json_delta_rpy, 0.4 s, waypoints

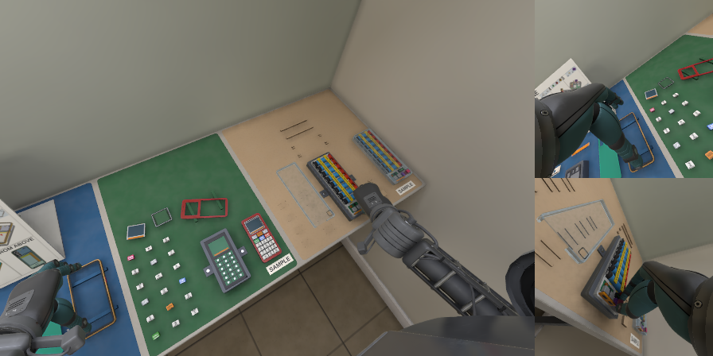R 256 -390 862, 1 -55 -84, 99 -11 8, 0, tips 15 37 125, 16 59 126, 6 44 73, -10 40 65. L 368 312 979, 0 1 -100, -100 0 0, 96, tips 15 12 123, 21 -106 124, 4 -106 125, -13 -107 122. Base. Camera 184 50 1499, 39 -30 -87, -51 -86 7

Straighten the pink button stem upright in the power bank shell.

{"right": {"position": {"x": -1.0, "y": 0.1, "z": 5.1}, "rotation": {"roll": 0.1, "pitch": 0.2, "yaw": 0.0}, "thumb": {"thumb_x": 0.4, "thumb_y": 4.1, "thumb_z": -1.4}, "index": {"index_x": 1.1, "index_y": -5.4, "index_z": -1.4}, "middle": {"middle_x": 0.1, "middle_y": 0.2, "middle_z": -5.1}, "ring": {"ring_x": 0.0, "ring_y": 1.0, "ring_z": -4.2}}, "left": {"position": {"x": -0.3, "y": 0.2, "z": 0.1}}, "base": {"forward": 0.0, "left": -0.2, "turn_left": 0.0}}
